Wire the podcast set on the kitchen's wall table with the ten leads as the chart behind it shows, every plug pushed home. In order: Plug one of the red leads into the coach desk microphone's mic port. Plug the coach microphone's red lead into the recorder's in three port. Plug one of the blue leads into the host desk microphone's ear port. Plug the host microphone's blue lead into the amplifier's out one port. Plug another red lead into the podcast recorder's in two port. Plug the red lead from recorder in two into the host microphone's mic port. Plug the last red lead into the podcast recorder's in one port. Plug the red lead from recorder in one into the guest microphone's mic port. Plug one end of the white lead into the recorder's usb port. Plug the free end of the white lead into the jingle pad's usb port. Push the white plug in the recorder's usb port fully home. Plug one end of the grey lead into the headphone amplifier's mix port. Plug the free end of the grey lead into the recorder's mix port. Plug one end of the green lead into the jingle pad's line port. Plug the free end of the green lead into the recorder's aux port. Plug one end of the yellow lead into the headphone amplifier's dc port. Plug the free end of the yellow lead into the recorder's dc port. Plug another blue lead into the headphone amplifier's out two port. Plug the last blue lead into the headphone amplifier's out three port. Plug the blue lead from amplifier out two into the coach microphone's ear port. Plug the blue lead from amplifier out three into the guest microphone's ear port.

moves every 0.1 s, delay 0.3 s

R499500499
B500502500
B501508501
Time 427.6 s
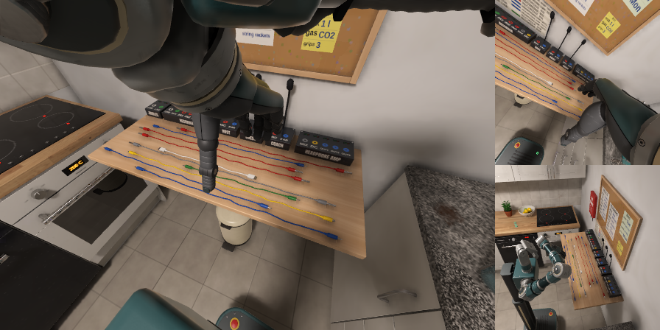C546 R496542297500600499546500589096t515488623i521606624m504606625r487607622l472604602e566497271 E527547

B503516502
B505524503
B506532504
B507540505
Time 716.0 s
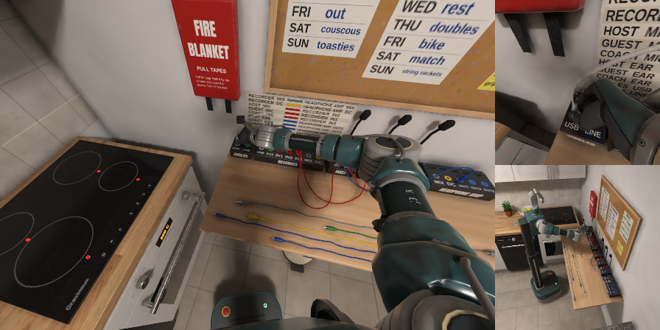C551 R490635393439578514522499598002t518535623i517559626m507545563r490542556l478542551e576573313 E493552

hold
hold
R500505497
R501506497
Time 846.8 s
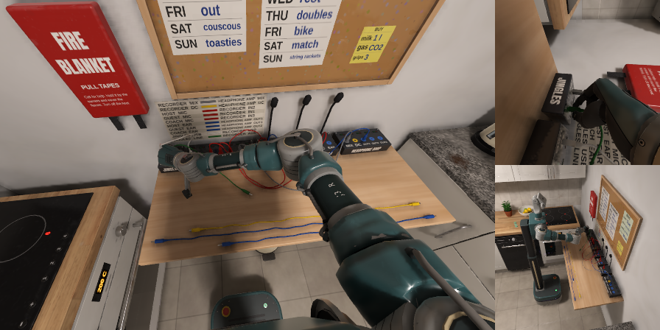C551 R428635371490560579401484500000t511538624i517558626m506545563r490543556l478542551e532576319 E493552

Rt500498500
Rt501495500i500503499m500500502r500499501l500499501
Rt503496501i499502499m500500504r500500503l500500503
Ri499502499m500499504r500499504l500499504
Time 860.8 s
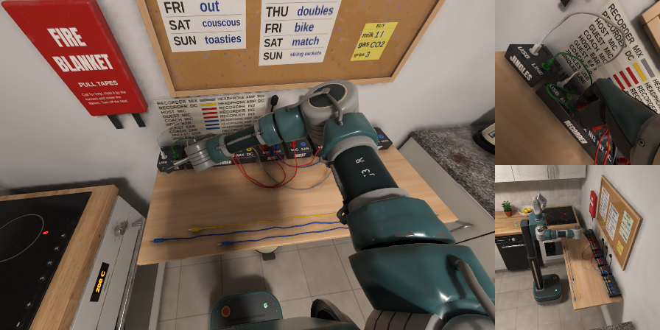C551 R460631366508596527460478589000t516536624i516557626m507545563r490543556l478542551e541551323 E493552

hold
hold
hold
hold
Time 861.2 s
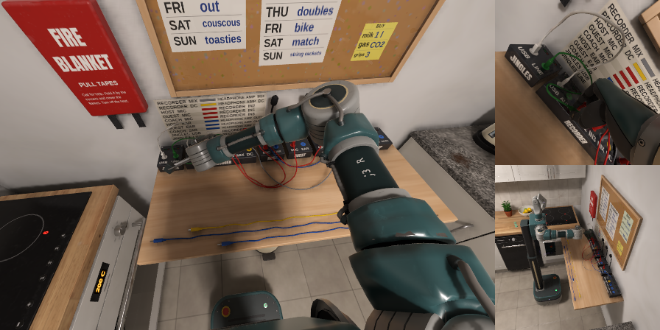C551 R460631366507596527460478589000t516536624i516557626m507545563r490543556l478542551e541552323 E493552

R500504500
R501508501t500506498i501493498m500500501r500499501l500500501e504514500
R502509501i501494498m500499502r500499502l500499501e505518499
R501507500501500500500t501505499i501495499m500499503l501499502e505515499
R500504500i501496499m500499503r500499503l501499502e501507499
R499507498501500498500t501504499m500500503l501499502e498508499
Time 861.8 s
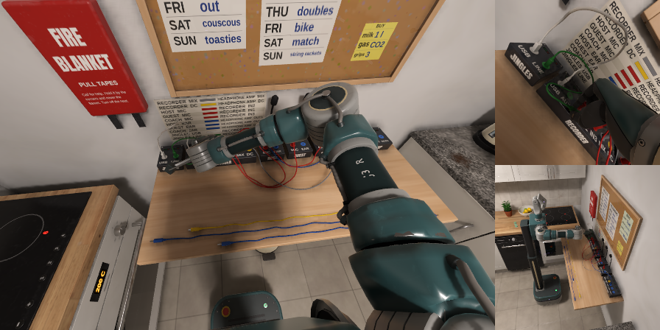C551 R461631366507596527460478589000t515536624i516557626m507545563r490543556l478542551e543554323 E493552

R498505498503501494500m500500503r500499502l500499502e486502500
R497506498505503489500r500499502e475501500
R496506498506504485500l500500501e470502499
R496505498507504483500m500500501l501500501e470509497
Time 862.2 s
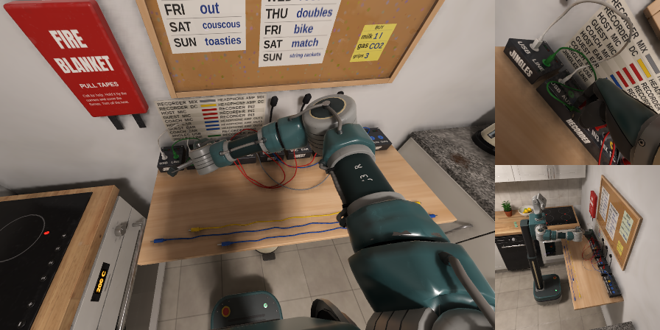C551 R461635367508596528460477589000t515536624i516559626m507544567r490542559l479540554e541559323 E493552

R497506498507504483500t502503499e471516495
R497506498507505483500r500500501e471515494
R497506497507505483500m500500501l500500501e470515493
R498506497507504483500e473519491
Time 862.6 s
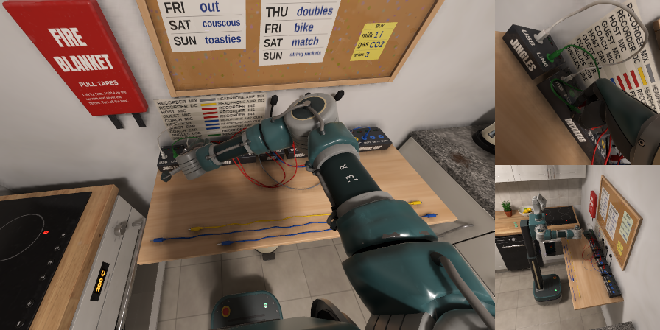C551 R461635367528589536459477588001t514536624i516559626m507544569r490541561l479540555e530560322 E493552

R499506498506504484500e478521491
R499505498506504487500e482521491
R500505498504502492500e489515494
R501503499501501496500e496506497
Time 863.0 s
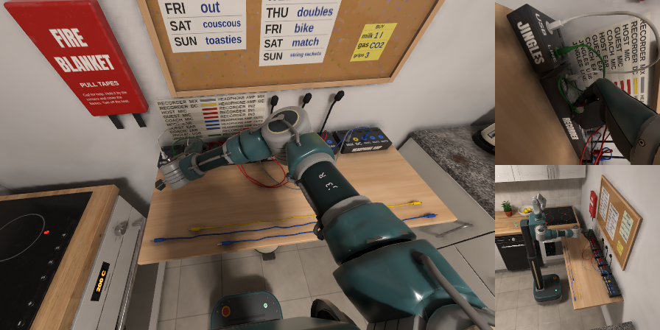C551 R460636367549576542459477588001t514536624i516559626m507544570r490541562l479540556e520567319 E493552

R502503499
hold
hold
R501501499t503507498i501491497
